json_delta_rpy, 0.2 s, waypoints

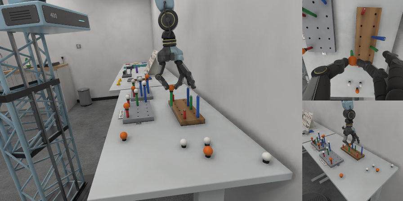R 601 75 163, 0 0 -100, 98 21 0, 19, tips 0 -22 174, 30 95 176, 0 20 177, -30 95 176. Camera 635 -721 364, -16 93 -32, 99 14 -8

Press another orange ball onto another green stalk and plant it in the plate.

{"arm": {"position": {"x": -50.5, "y": 26.2, "z": 2.6}, "rotation": {"roll": -0.1, "pitch": 0.3, "yaw": 0.0}, "grip": 0.03, "thumb": {"thumb_x": 0.0, "thumb_y": 35.9, "thumb_z": -18.8}, "middle": {"middle_x": 0.0, "middle_y": -53.5, "middle_z": -37.0}, "ring": {"ring_x": 0.0, "ring_y": 0.4, "ring_z": -0.1}}}
